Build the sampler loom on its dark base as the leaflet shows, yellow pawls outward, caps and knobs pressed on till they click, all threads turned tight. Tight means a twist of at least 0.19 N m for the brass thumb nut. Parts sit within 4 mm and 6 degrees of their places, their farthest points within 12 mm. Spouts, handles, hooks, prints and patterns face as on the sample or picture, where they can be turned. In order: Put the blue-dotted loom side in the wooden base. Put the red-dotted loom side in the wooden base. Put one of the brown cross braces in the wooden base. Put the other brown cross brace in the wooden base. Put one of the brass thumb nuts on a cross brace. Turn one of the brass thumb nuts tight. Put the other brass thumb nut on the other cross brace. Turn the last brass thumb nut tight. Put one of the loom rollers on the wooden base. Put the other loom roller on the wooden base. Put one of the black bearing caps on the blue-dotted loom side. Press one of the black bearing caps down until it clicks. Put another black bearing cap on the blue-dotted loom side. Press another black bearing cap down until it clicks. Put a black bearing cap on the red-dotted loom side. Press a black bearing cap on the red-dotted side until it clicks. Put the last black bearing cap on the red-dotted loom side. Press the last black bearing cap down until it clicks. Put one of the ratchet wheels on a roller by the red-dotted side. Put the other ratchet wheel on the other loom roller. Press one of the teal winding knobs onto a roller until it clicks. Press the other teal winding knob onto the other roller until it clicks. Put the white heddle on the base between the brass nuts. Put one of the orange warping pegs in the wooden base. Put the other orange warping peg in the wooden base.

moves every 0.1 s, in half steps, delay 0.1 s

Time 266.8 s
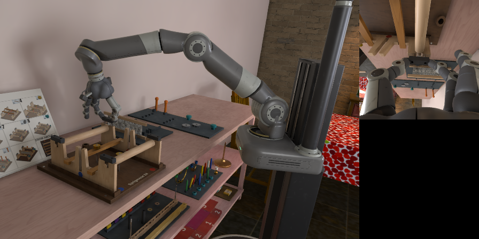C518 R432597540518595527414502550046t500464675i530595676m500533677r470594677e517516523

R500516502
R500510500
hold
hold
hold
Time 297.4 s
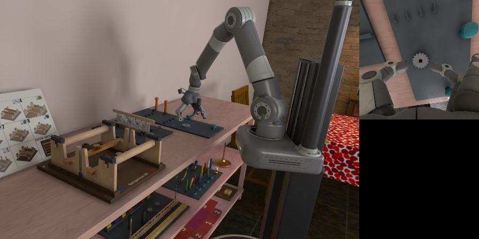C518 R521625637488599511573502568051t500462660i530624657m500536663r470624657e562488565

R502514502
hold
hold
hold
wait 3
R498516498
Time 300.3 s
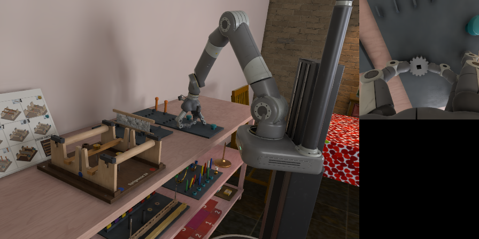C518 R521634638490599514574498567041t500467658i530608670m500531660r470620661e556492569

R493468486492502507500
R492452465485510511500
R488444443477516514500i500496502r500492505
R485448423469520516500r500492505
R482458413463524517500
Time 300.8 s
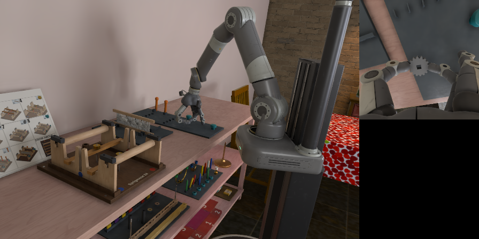C518 R519624630484599505578510561041t500467658i530601674m500531660r470609669e563487564

R482466407461524515500i500498501r500495502
R479470405459524513500
R479474405459524511500r500497501
R477476405457522509500i500498500r500495502
R479478403457522509500
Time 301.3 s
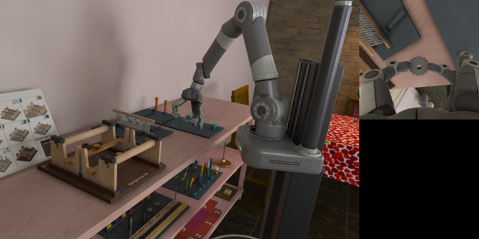C518 R513614604469592476587538533041t500467658i530598675m500531660r470600674e570482559

R479480403456520507500i500498500r500496502
R477484403454518505500
R477486403452518503500
R477488403452518499500e493506517
R477488401454516499500
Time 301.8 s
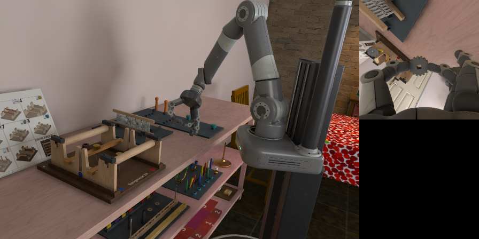C518 R507609577457574449587549497041t500467658i530595676m500531660r470595676e571482558

R477492401454512499500
R475496399452512497500
R475498401452510495500
R475500401452508495500
R473504400453506493500
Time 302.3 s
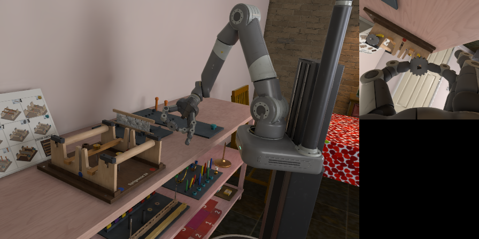C518 R500606549450548428586538466041t500467658i530595676m500531660r470595676e565486564

R473508402455504493500
R474516412462502495500
R477522425470502494500
R482518447480502495500
R488512467490500499500
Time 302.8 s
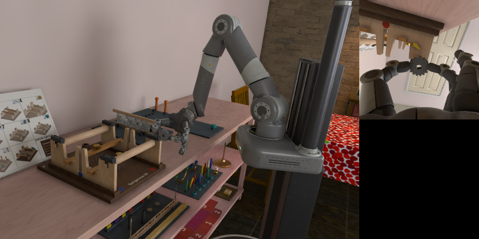C518 R492608524449521416586516452041t500467658i530595676m500531660r470595676e549498572

R495508486
R498504496
hold
hold
hold
hold
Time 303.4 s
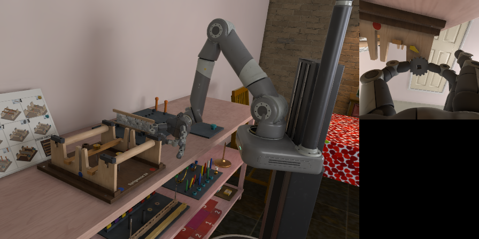C518 R491610520449517416586514451041t500467658i530595676m500531660r470595676e545501573

hold
R498500498
R496498496500502500500
R492498495
R491500493498504500500
R491500493
R493500492
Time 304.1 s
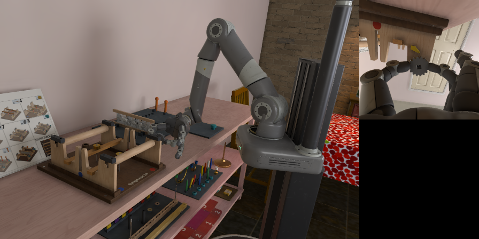C518 R489610518448517416585513449041t500467658i530595676m500531660r470595676e544501573

R495500490
R495500490
R495498490
R495498490
R493500490
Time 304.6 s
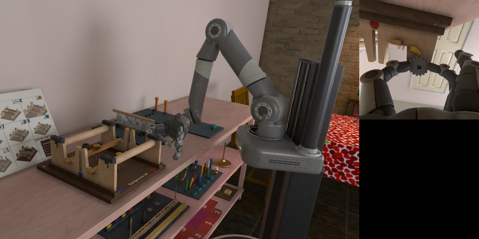C518 R487610516447517417585513449041t500467658i530595676m500531660r470595676e543502571

R493500490
R495500490
R495500490
R495500490e500500500
R496500494
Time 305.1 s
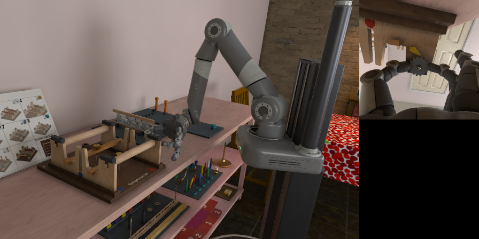C518 R486610513447516417585513449041t500467658i530595676m500531660r470595676e542502570

hold
hold
Rt500510496m500485494
R502500500t500504499m500493498
Rt500499500m500500501
R500500502t500498500m500501500
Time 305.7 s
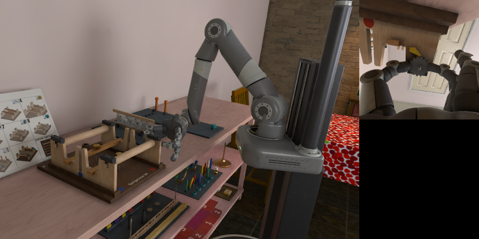C518 R485610513447516417585513449041t500467658i530595676m500531660r470595676e542502570

Rt500497500m500502500
Rt500497501m500503501
Rt500497501i500502499m500503502r500502499
R502498502t500498502i500504498r500504498
R507498512i500516492r500516491
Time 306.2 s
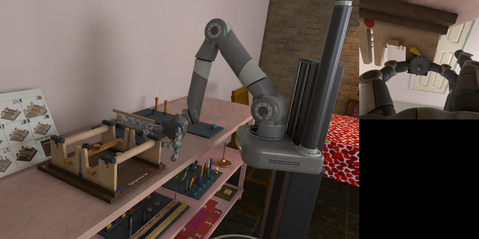C518 R485610513447517417585513449049t500463658i530595676m500535662r470595676e542502570

R513500521i500520489r500517490
R516498525i500516490r500516490
R513494521i500514490r500514490
R502488504i500510492r500511492
R493482490i500507494r500508493
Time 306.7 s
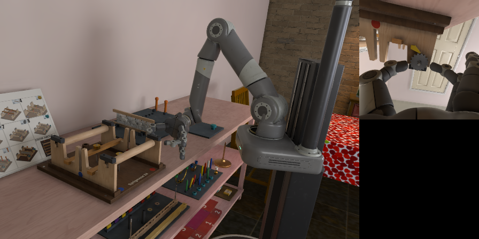C518 R489609518447517417585513449051t500462660i530617663m500536662r470616664e545501572

R493480490
R500482498i500504496r500502498
Rr500502499
hold
hold
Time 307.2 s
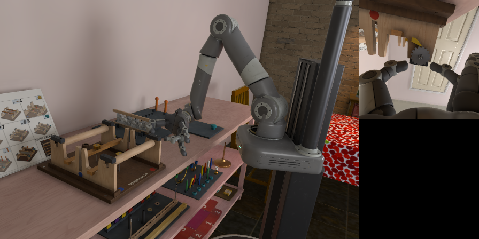C518 R488605517447517417585513449051t500462660i530621660m500536662r470625657e547497569

Rt500498502m500502502
Rt500487511m500514511
Rt500467518m500534517
Rt500455514m500543513
Rt500462505i500503497m500537504
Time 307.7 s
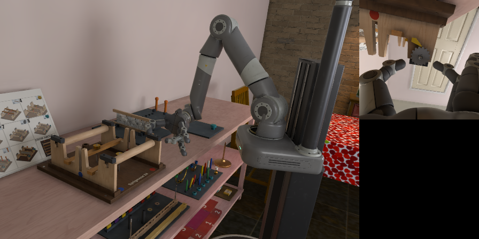C518 R488605517447517417585513449080t500449671i530621660m500552674r470625657e547497569

Rt500476499m500521499
Rt500488498
Ri500503497
hold
R502492506504498502500t500508500i500505496m500492500
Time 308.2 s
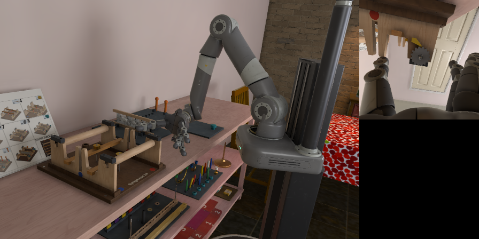C518 R488605517447517417585513449152t500408676i530620661m500590678r470625657e547497569

R509478517513498507500t500512500m500488500
R525470538525494514500t500510499m500490499
R539472563535490520500t500508499m500490499
R545478577544486523500t500507499m500489499
R546486579546484525500t500507500m500488500
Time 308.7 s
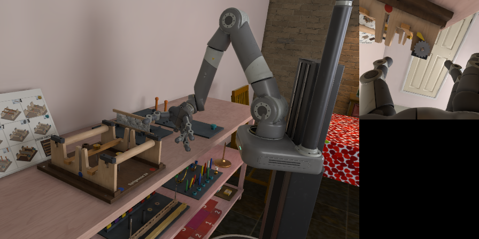C518 R493600525449526418585530457133t500420676i530623659m500576678r470625657e558489564

R545492575546482525500t500507499m500488500
R543494575548478523500t500507499m500487500
R543496575546474523500t500507499m500488500
R545498575546472523500t500508500m500488500
R543500573546472521500t500509500m500488500
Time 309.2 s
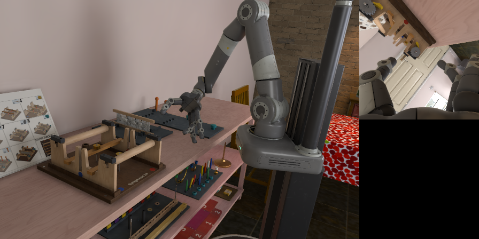C518 R506598547454550426578562494103t500430676i530623659m500557678r470625657e573481557

R543500573543470519500t500510500m500488500
R543502573543466517500t500510500m500490500
R543504575543464515500t500510500m500495500
R543504575541464515500t500510500m500496500
R543506573539462513500t500510500m500498500
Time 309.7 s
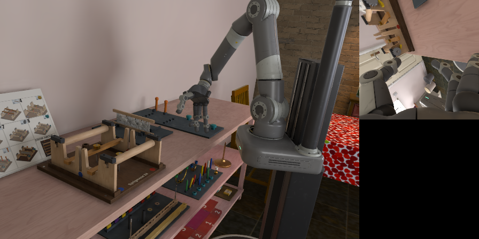C518 R518598568463571440560568543075t500443676i530623659m500542678r470625657e581478552

R543508573539460511500t500512500
R543508573539458509500t500502500m500495500
R543508573537456507500t500506499i500499501m500487498r500497502
R543508573536456505500t500501500i500502498m500499500r500500499
R543512573534456504500t500509499i500500499m500494499r500499501
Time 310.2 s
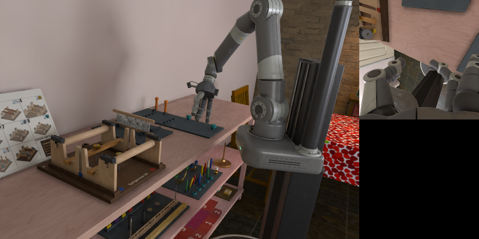C518 R531600589474586457527549583058t500454676i530623659m500535678r470624658e583477551

R543512571532454502500t500503500i500502498m500507501r500502498
R541514571532452498500i500504496r500501499
R541514571532452498500i500505496
R543516571530452496500i500505496r500505496
R543516571528452494500i500503497r500505496
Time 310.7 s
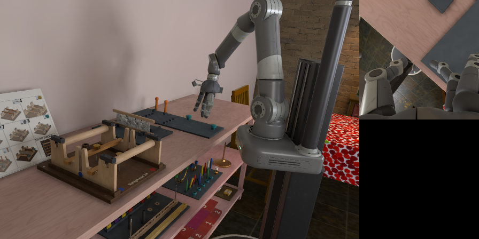C518 R543604609488597477484521597057t500458675i530622660m500538678r470620661e584478553

R541520571527450490500e501506520
R543526571525450488500r500502498
R541532569523454488500i500503497
R537538564519460489500
R525538546513470491500
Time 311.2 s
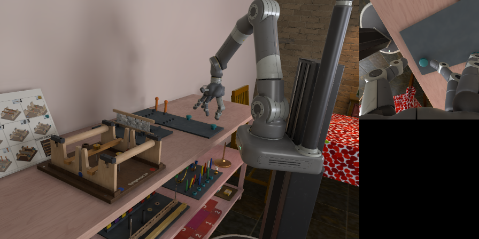C518 R556611630502600498442502581057t500458675i530622660m500539678r470625657e583480560

R514534523510482493500
R504524506
R500510500
R500500500502500500500
hold
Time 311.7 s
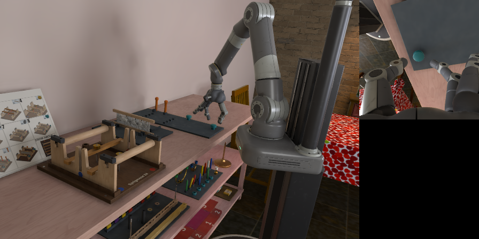C518 R559618637506600506430500572057t500458675i530622660m500539678r470625657e580482565

hold
hold
hold
hold
R500512500t500508500i500503497m500492500
R500526500t500511500m500488500
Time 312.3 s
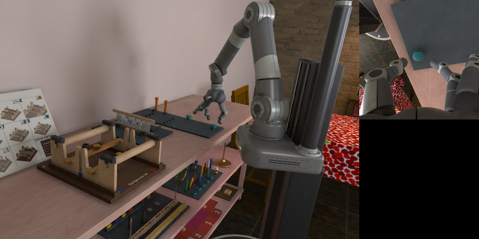C518 R559618637506600506430500571057t500458675i530622660m500539678r470625657e580482565

R500534498t500511500m500488500
R502534498t500511500m500488500
R502528500t500511500m500495500
R500520500t500504500m500495500
R498510500t500503499i500503497m500491497r500499501
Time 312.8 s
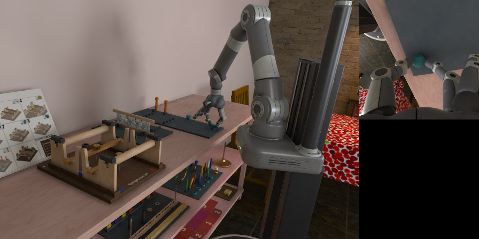C518 R560626637506600506430500571029t500472676i530621660m500525678r470625657e578484570

Rt500513495i500499500m500473489r500494505
R500502500t500524490i500496503m500460480r500493506
Rt500528488i500494505m500458478r500493506
Rt500529488i500495504r500492506
Rt500528488i500496503r500492506
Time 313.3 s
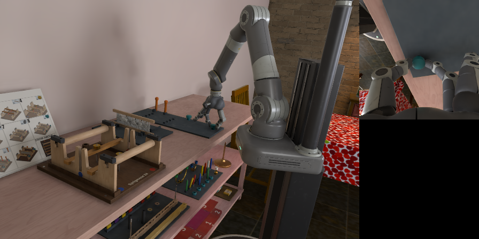C518 R559627637506600506430500571026t500473675i530614666m500522677r470619662e578485570

Rr500492506
Ri500497502r500492505
Rm500458478r500492505
hold
R500498500i500499501r500494503
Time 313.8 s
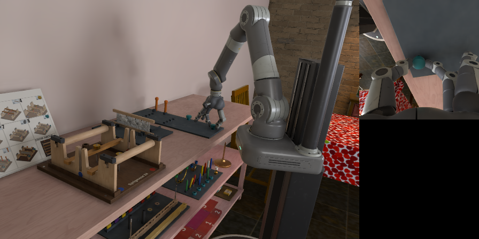C518 R559627637506600506430500571026t500473675i530609670m500523677r470606671e578485570

R498482496498500500500
R493464490494500502500
R482452469486500507500r500496502
R468454444479500512500
R455462427473500516500r500496502
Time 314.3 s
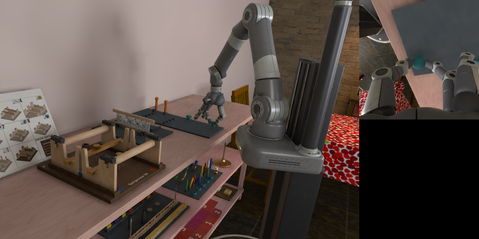C518 R557620633504600501430502571026t500473675i530606671m500523677r470600674e580482566

R450472417467500518500
R448480413465500518500
R448484413465500520500
R448486411463500521500
R448488411463500521500
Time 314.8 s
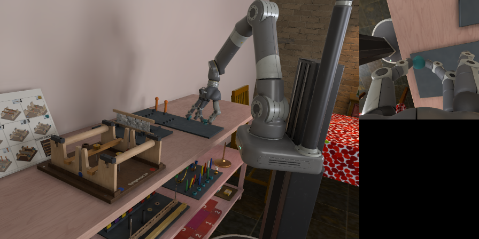C518 R544613610487596473429510570026t500473675i530606672m500523677r470596676e583480562

R446492414463500521500
R446494412465500520500
R446496410465500520500
R448496409463502521500
R448496411463502521500e495520540
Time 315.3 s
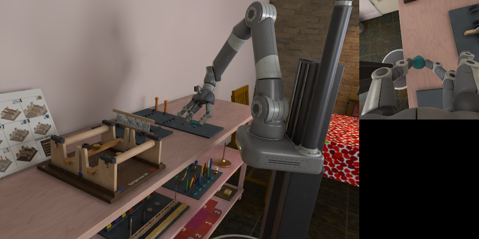C518 R528610585471578445426518565026t500473675i530606672m500523677r470596676e582482566

R448498411465500520500
R448500409465500520500
R446500410465502520500
R446502410465502520500
R447504407465502520500
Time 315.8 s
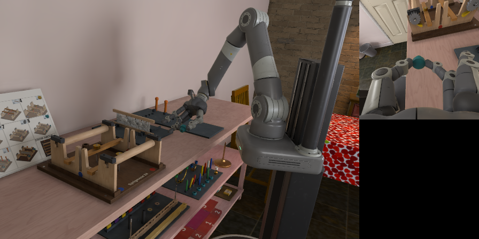C518 R513608560459550424422524558026t500473675i530606672m500523677r470596676e578489578

R447504407465502520500
R448504409467502520500
R452506417473502516500
R459508427479502514500
R470506446487502509500
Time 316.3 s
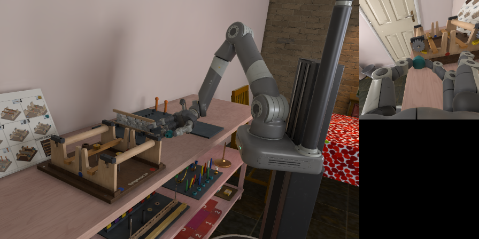C518 R499609536452517414418526551026t500473675i530606672m500523677r470596676e568505594

R482504465492500505500
R491502483
hold
hold
hold
